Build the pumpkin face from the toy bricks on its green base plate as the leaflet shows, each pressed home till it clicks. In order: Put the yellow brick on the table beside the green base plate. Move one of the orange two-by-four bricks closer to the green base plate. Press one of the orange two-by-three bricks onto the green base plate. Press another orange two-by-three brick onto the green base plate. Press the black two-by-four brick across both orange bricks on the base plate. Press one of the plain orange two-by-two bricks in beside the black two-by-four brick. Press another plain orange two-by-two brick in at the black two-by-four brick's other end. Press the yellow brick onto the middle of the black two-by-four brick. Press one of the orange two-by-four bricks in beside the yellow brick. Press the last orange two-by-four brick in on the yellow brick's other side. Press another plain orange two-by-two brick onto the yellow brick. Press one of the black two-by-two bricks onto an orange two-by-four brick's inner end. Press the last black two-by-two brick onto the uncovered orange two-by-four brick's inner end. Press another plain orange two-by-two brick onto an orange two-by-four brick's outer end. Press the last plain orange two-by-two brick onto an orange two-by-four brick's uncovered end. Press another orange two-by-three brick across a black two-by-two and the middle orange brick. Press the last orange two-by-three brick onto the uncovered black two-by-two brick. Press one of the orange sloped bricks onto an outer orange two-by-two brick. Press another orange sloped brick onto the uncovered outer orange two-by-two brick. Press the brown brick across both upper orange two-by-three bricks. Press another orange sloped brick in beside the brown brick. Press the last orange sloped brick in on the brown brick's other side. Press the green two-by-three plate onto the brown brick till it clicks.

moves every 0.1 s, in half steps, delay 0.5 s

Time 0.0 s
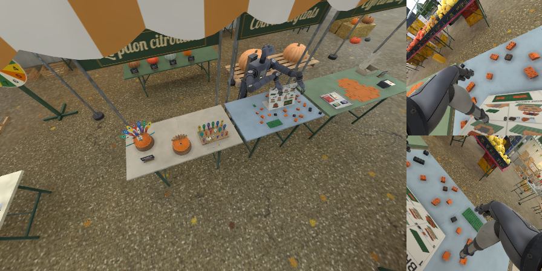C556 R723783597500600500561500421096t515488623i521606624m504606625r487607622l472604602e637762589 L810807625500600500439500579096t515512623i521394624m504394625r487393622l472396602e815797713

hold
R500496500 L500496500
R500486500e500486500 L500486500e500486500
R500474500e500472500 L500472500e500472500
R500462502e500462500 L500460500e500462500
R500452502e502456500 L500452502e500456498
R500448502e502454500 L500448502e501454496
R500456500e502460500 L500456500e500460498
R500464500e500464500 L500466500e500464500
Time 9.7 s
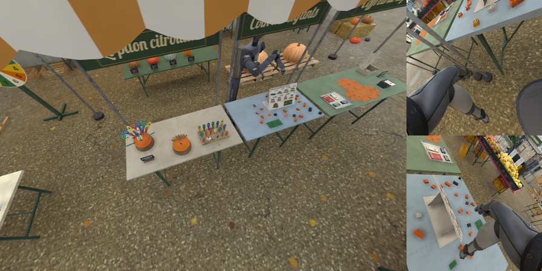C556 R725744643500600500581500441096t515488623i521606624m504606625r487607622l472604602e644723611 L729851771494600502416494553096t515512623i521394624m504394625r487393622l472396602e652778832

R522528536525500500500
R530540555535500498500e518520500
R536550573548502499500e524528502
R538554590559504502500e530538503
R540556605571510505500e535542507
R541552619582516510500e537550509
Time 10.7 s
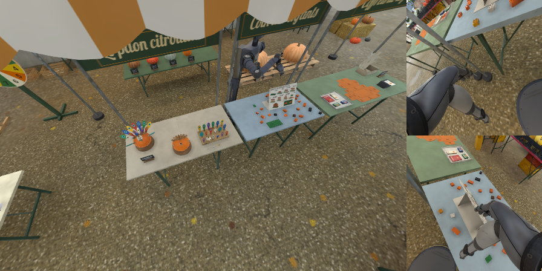C556 R735758667499587549578531446096t515488623i521606624m504606625r487607622l472604602e653733612 L729851771494600502416494553096t515512623i521394624m504394625r487393622l472396602e652778832

R553508604618548558500e528592536
R560508585619550568500e523596543
R567520562619552579500e517598549
R570536542617552586500e509600556
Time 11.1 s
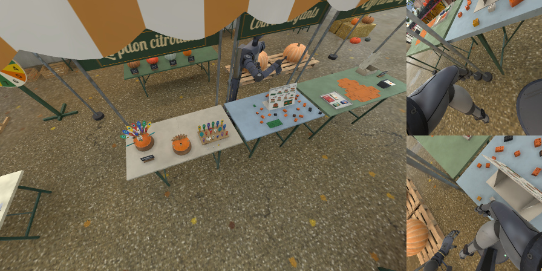C556 R744764697504533594559575471096t515488623i521606624m504606625r487607622l472604602e661748615 L729851771494600502416494553096t515512623i521394624m504394625r487393622l472396602e652778832

R570558525616552590500e503598563
R564584516613550594500
R553610511608548597500
R536630513602548595500
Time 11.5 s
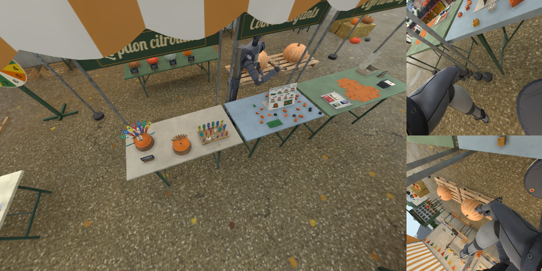C556 R758764715541462583515593535096t515488623i521606624m504606625r487607622l472604602e666767624 L729851771494600502416494553096t515512623i521394624m504394625r487393622l472396602e652778832

R519642517595546591500
R498648524588542587500
R482646533579540581500e479552567
R468634539568538574500
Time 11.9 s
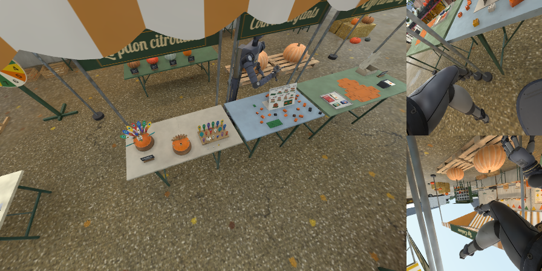C556 R772777717586459530491547588096t515488623i521606624m504606625r487607622l472604602e667783635 L729851771494600502416494553096t515512623i521394624m504394625r487393622l472396602e652778832

R461618540556534565500
R457602541546530557500e482528549
R458582537538524546500e486520540
R463560532528518536500e488514530
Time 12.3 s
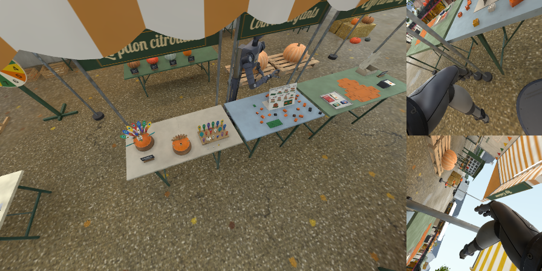C556 R775809719598519489514480597096t515488623i521606624m504606625r487607622l472604602e663798650 L729851771494600502416494553096t515512623i521394624m504394625r487393622l472396602e652778832

R474540522519514525500e493510521
R485522513509508513500
hold
hold
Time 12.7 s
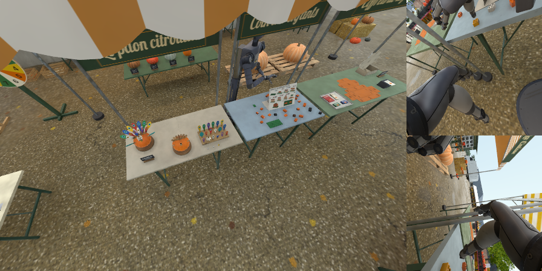C556 R765837729572568486553460574096t515488623i521606624m504606625r487607622l472604602e658807665 L729851771494600502416494553096t515512623i521394624m504394625r487393622l472396602e652778832

R502498500500500500500
hold
R500500500
Ri499500500m500491500r500498500
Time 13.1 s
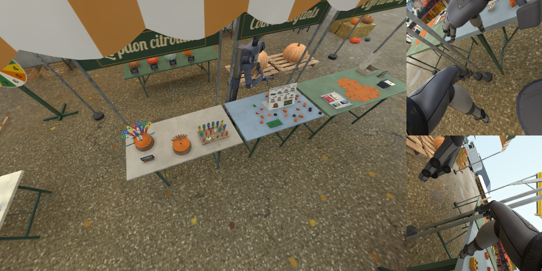C556 R760843732562577487563460567096t515488623i521606624m504606625r487607622l472604602e656809668 L729851771494600502416494553096t515512623i521394624m504394625r487393622l472396602e652778832

Ri497500500m500470494r500475500l501490505
Ri495500500m501448474r501445484l504460505
Ri495500500m502450454r502442458l507438483
Rm502471458r502464447l506449456
Rr501489464l503477457
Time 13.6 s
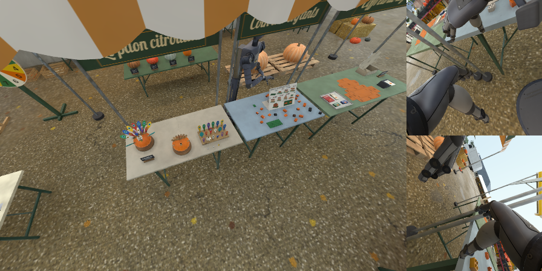C556 R761843732562577487563460567096t515488623i521606624m504606625r487607622l472604602e656809668 L729851771494600502416494553096t515512623i521394624m504394625r487393622l472396602e652778832

Rr501499486l500499477
Rm500500498r501500496l500501494
Rl501500498
Rl501500498
